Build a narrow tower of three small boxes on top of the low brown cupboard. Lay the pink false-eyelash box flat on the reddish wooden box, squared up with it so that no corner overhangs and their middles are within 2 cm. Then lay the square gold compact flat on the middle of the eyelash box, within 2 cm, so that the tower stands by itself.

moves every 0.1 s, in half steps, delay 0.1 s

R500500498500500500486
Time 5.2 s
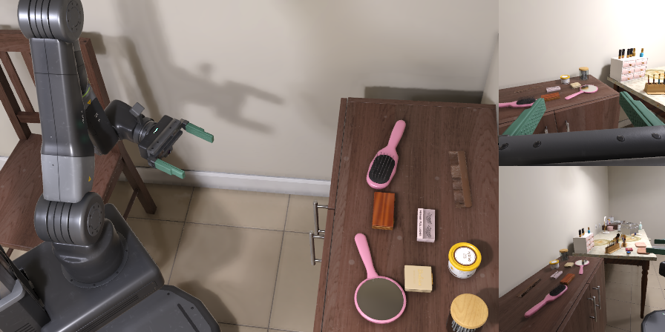C553 R441794481585507448449495414110e383700502

R519496494
R551492488502498504500
R580488482505496507500
R596486480505494509500
R604484479505492509500
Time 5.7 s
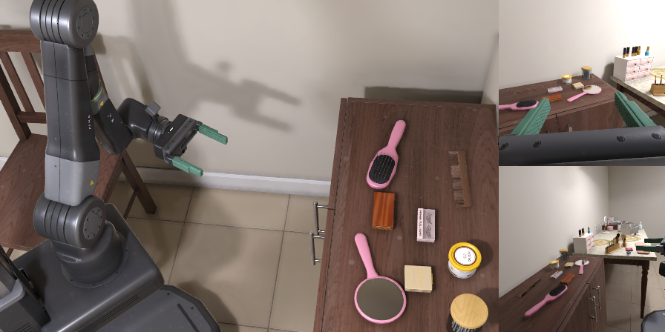C553 R456792479586512450450495413096e396696491

R606484479505490509500
R604484479505490511500
R605484481506490513500
R605484481508488513500
R605484481508488513500
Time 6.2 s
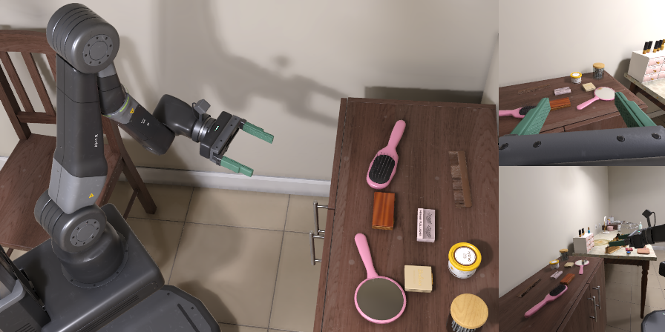C553 R484788474588524458458494409096e407691471

R603484482508488515500
R603484484508488515500
R603484484508488515500
R605484483508488515500
R603484484508488515500
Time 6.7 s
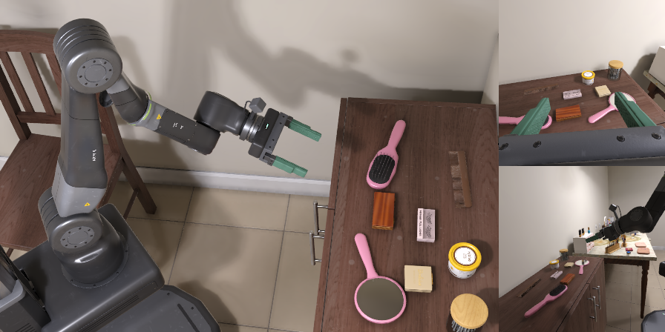C553 R509784469587537468467495406096e410690461

R603484484508490515500
R603484484508490513500
R603484484506490513500
R597484484505490511500
R591484487505490511500
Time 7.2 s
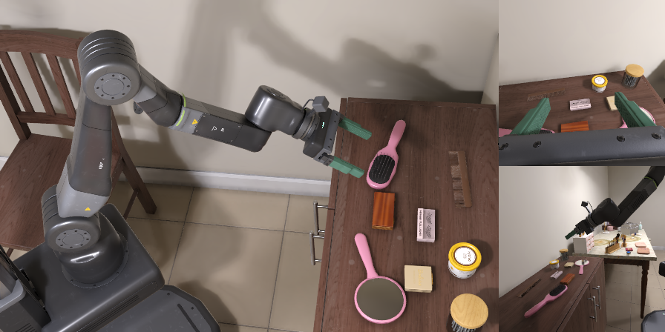C553 R539780464583551479477497403096e422695456

R583484486505492509500
R573484489505494505500
R567486490505496505500
R565486490503496506500
R561488491
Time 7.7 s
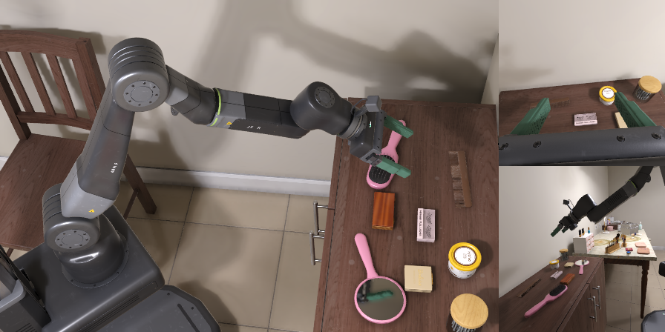C553 R558778461580558485482500402096e431700457

R555488491500498502500
R537490493
R516494498
hold
hold
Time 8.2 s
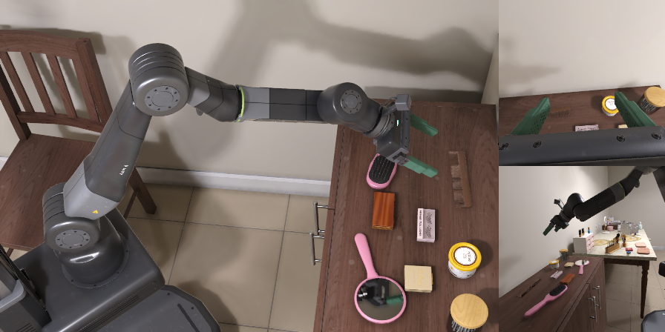C553 R569776459580559486483500401096e438706458

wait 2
R496496500
hold
R494496501
R496496500
hold
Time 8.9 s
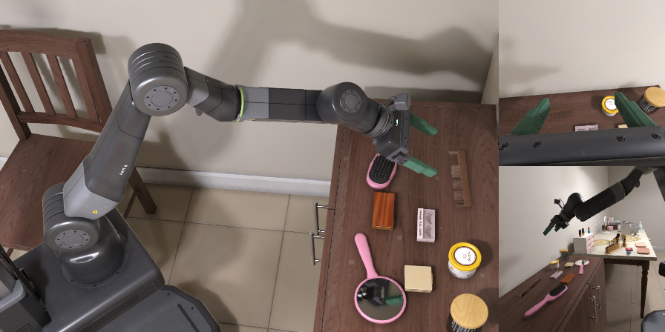C553 R568776459580559486483500401096e438706458

hold
hold
R496504500
R496512500e500516500
R498524500e500528500
R498532500e500538500
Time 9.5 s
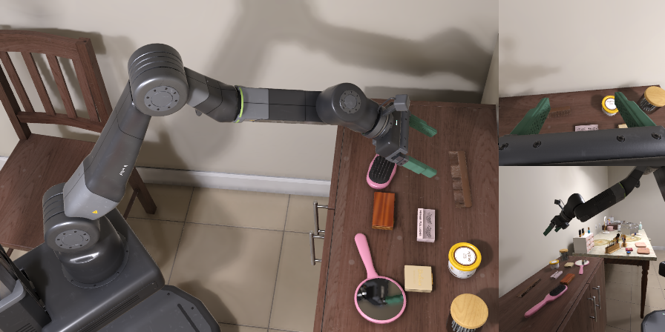C553 R568778459580559486483500401096e438709458

R496538500e500540500
R496548500e502544500
R498548500e504544500
R498544500e502542500
R496540500e500542500
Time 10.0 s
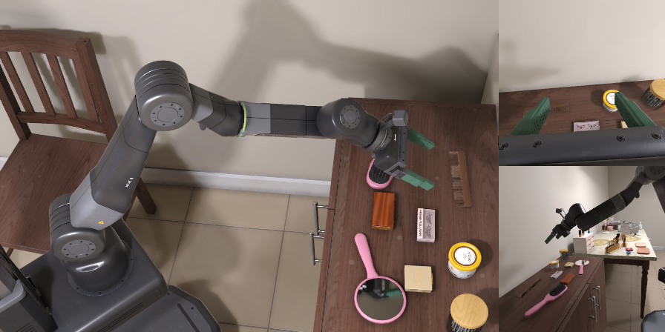C553 R569790459580559486483500401096e439720458

R496538500e500542500
R498540500e500542500
R498538500e500542500
R498540500e500542500
R496538500e500542500
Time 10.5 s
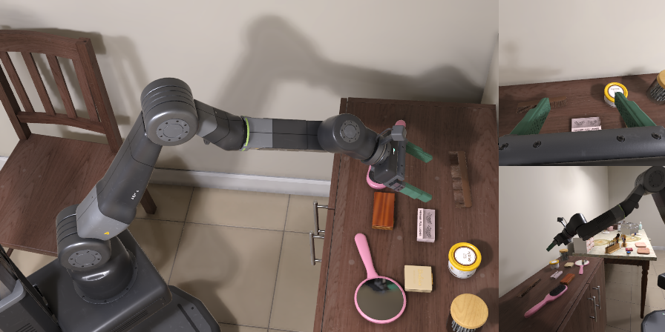C553 R568801459580559486483500401096e439731458

R496540500e500542500
R498538500e500542500
R498540500e500542500
R498538500e500542500
R496538500e500542500
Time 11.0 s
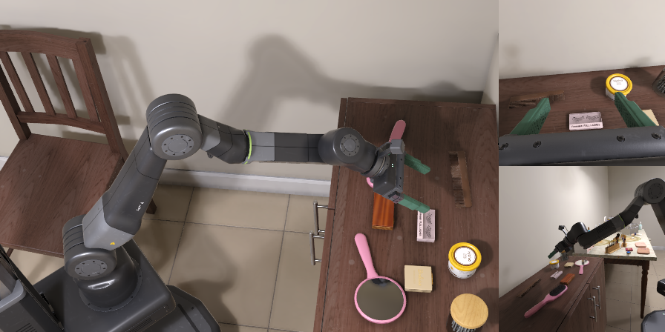C553 R568813459580559486483500401096e439742458

R496538500e500542500
R498538500e500542500
R498540500e502542500
R498538500e500540500
R498536500e500540500
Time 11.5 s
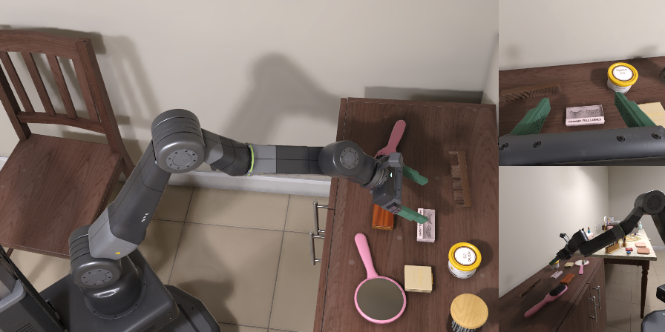C553 R568824459580559486483500401096e439753458

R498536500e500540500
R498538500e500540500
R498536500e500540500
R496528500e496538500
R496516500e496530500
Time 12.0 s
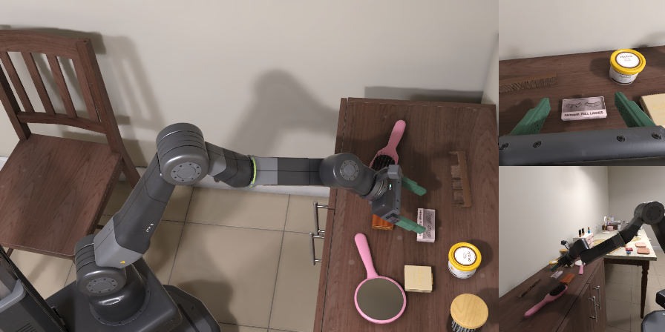C553 R568834459580559486483500401096e438764458

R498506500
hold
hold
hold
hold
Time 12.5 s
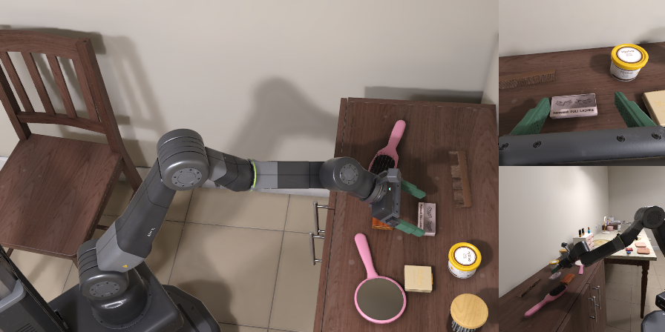C553 R568835459580559486483500401096e438765458

hold
R511500521
R523502542
R533512558
R535520558
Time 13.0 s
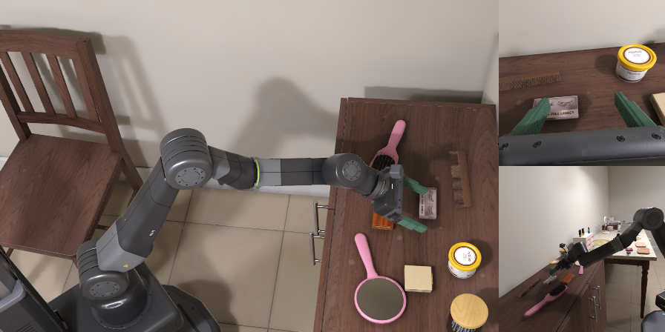C553 R572836465580559486483500401096e442770462

R523532542
R508538517502500500497
R498532504
R498524500
hold
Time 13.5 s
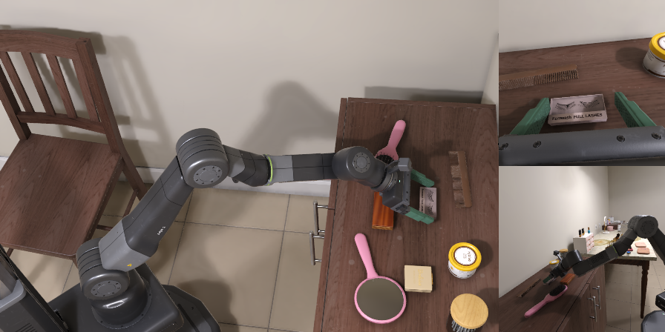C553 R576844472580558487483502401096e446774465

R498516498
R498516498495500505497
hold
R498516496495500505497
hold
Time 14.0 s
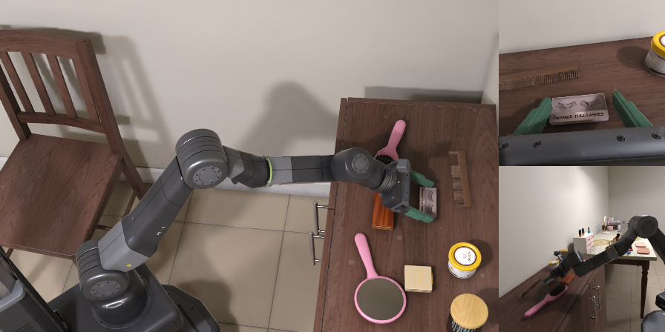C553 R576844472581558488483502401087e447775465

R498516496495500505497
hold
R498516496496500502497
hold
R498516496495502505497
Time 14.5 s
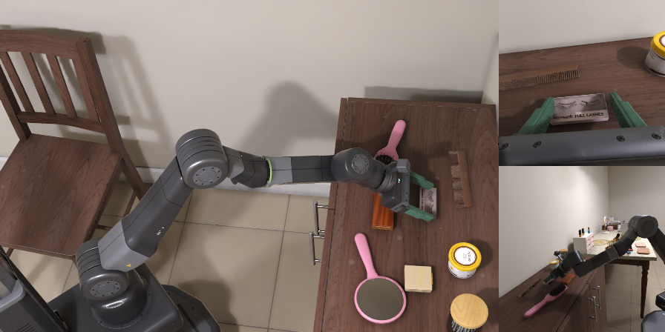C553 R576844472581557488484503401081e446774465

hold
R498516496495500505497
hold
R498516496497500504497
hold
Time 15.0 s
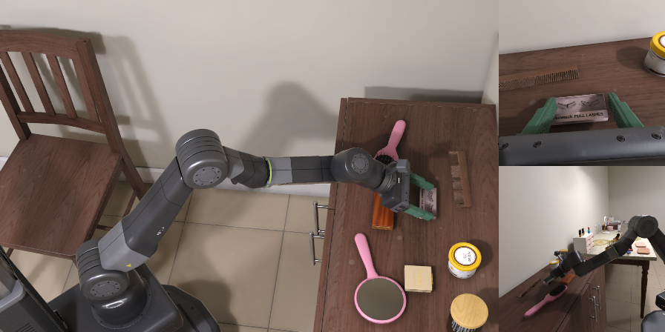C553 R576844472581557488483502401075e447775465

R498516496495500505497
R498514496
R498500498
R498486498497500504530
R498476502
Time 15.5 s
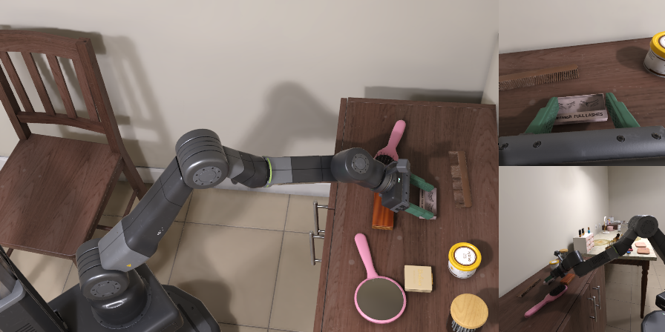C553 R576844472580558487483502401070e446774465

R499472506
R499484508
R499494508
hold
hold
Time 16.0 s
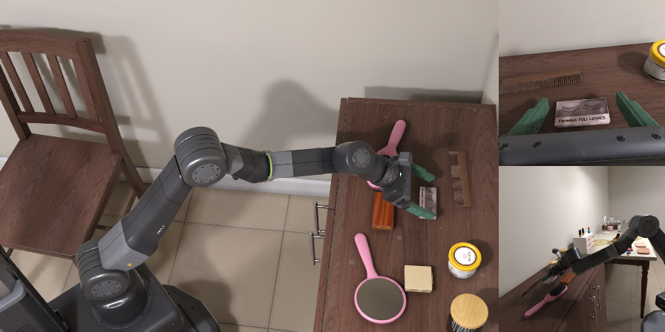C553 R577840474580559487483500401100e445774466

hold
R498514500
R498528500500500500497
R498530500
R498520500
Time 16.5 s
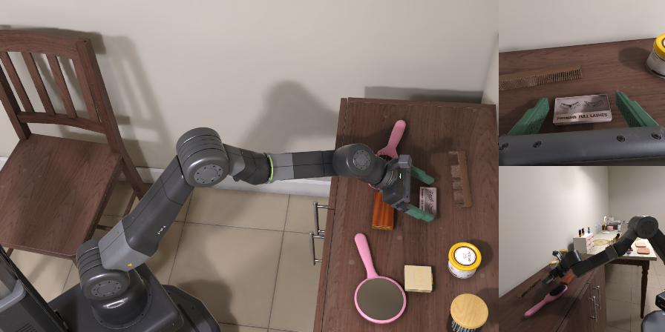C553 R577844474579559487483500401100e446775466

R498512500
R498504500500500500497
hold
R498498500500500500497
R498498500
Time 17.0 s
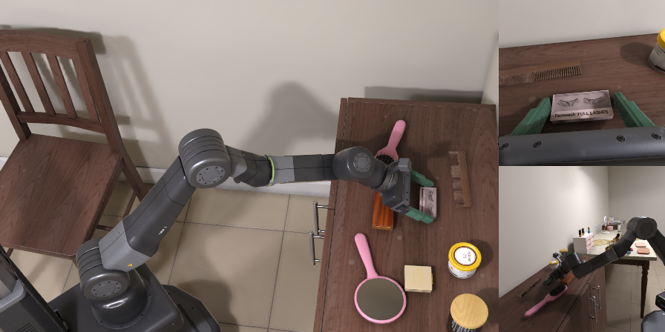C553 R577846474579559487483500401091e447776466

R498498500500500500497
hold
R498498500500500498497
hold
R496498500500500500497
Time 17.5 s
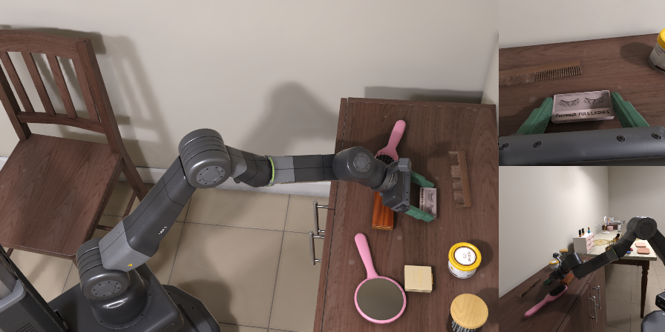C553 R577846474580559486483500401085e447776466

hold
hold
R498478500
R496458498
R475440497
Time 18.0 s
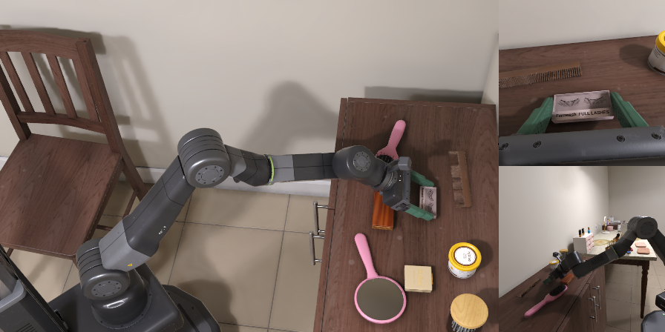C553 R577843474580559487483500401084e447775466

R453438494
R426452489
R410480487
R408496487
R416506488
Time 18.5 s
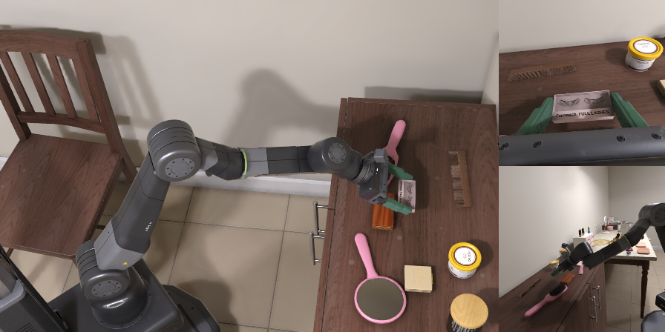C553 R558833471580559487483500401084e430761462

R440514491
R463520494
R484516498
hold
hold
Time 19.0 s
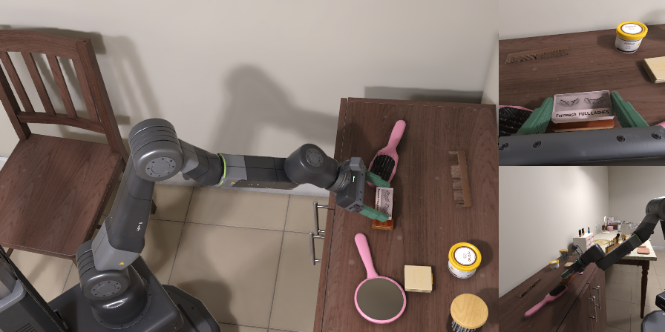C553 R549837470580559487483500401084e425757459

hold
R498510502
R498522502
R500524500
R500518500
R498510500
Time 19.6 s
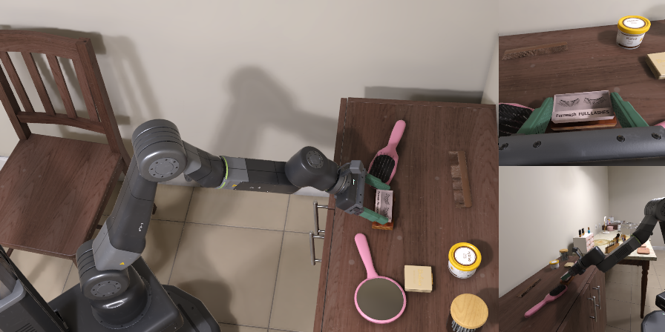C553 R549841470580559487483500401084e428759460

R498504500500500500514
hold
hold
hold
hold
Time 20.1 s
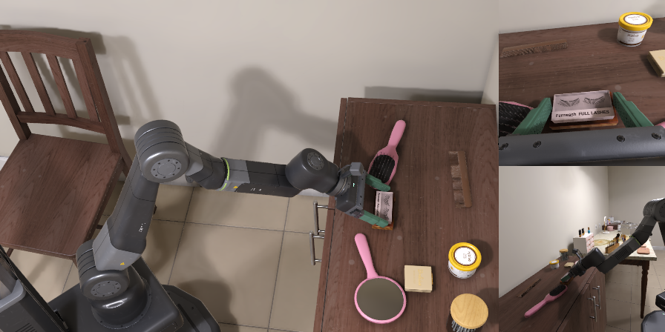C553 R549842470580559486483500401098e428759460

hold
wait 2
R498474498
R499450492500500500474
R504440465
R510448434500498502500
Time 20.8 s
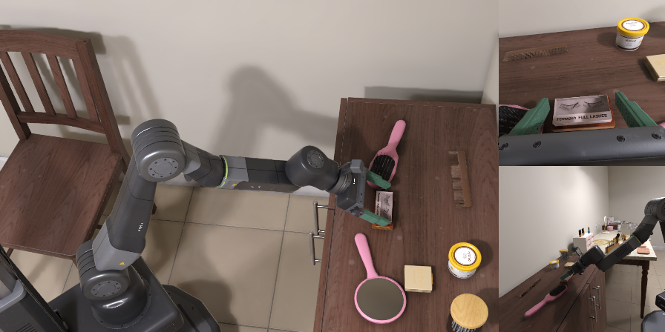C553 R550836469580559487483500401098e425757459

R515470408500496502500
R518492395500496502500
R521504391500498504500
R519506393498498504500
R518510399498498502500
